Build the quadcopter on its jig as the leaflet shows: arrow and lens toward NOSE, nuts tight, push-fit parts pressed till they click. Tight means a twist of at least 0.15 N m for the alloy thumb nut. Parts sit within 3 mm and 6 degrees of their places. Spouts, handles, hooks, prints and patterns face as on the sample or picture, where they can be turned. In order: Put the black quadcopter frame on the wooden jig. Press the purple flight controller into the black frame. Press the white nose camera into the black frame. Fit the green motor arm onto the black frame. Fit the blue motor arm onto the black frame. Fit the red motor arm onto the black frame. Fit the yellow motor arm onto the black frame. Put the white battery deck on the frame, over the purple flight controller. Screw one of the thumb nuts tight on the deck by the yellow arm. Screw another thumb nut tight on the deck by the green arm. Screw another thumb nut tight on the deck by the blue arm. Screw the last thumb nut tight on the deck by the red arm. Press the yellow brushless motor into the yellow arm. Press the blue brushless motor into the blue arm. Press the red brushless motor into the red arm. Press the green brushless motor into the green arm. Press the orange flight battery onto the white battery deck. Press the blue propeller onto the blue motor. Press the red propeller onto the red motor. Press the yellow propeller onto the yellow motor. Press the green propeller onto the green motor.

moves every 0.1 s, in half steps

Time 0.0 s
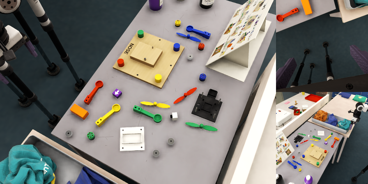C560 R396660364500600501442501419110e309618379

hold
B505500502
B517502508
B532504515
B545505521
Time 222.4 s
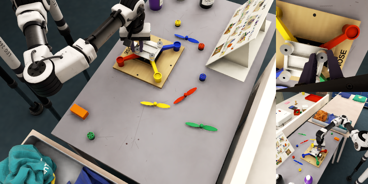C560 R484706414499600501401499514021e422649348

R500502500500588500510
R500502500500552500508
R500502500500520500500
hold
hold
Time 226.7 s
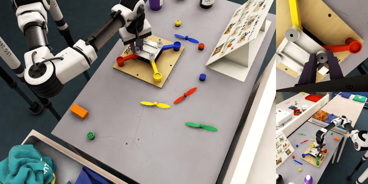C560 R484706414499600501409500459021e422651348

R500500500500504500510
hold
hold
hold
R500498500500500500500
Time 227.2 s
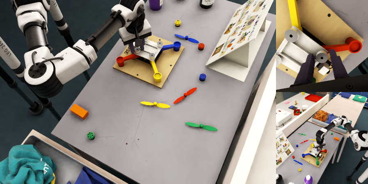C560 R484706414499600501408500460031e422651348

R500480500
R505462504500498500508
R521458525e535474514
R542462548500498500500e564468528
R563472569500496500500
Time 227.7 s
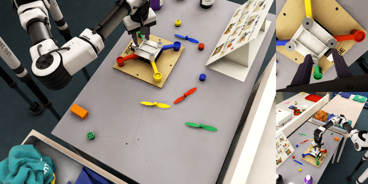C560 R490697421499600500409500459039e429645351

R576484584500496500500
R582498591500496500500
R582510589500496500500e600500575
R581524588501494498500e588504576
R579534587501494498500e580512579
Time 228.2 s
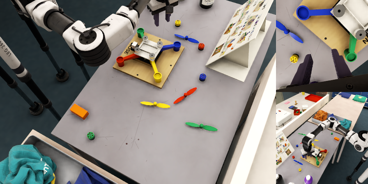C560 R512699444499600500411499454039e456644370

R575540581e571520579
R568542573501498498500e560518576
R556540559501498498500
R544538547
R530536531501498498500
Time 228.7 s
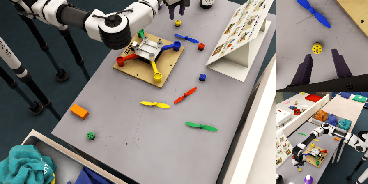C560 R527710461498600500412499453039e472649389

R518530517
R508518506
hold
hold
hold
R501516498500498500500
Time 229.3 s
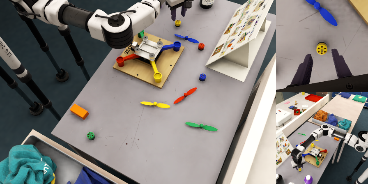C560 R529713462499600500412499452039e473652391

R501530498500496500500
R501536498
R500532500
R500526500e501508503
R500518500e501504503
